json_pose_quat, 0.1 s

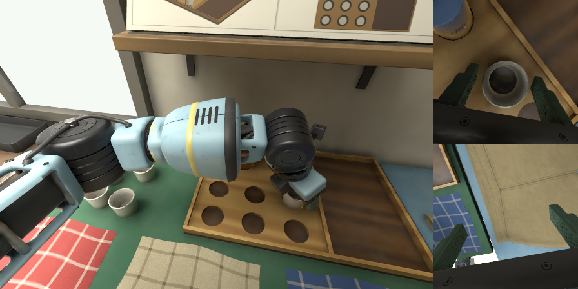R 383 -484 1026, 0 0 -100, 0 -100 0, 110. L 540 -109 828, 27 -33 -90, -77 -63 0, 71. Base. Head 12 40. Camera 231 17 1204, 75 15 -64, 20 -98 0
{"right": {"position": [0.383, -0.484, 1.026], "rotation": [0.000, 1.000, 0.000, 0.000], "gripper": 0.110}, "left": {"position": [0.540, -0.109, 0.828], "rotation": [0.095, 0.882, -0.417, 0.197], "gripper": 0.071}, "base": [0.000, 0.000, 0.000], "head": [0.201, 0.700]}

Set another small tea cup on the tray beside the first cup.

{"left": {"position": [0.539, -0.109, 0.835]}}
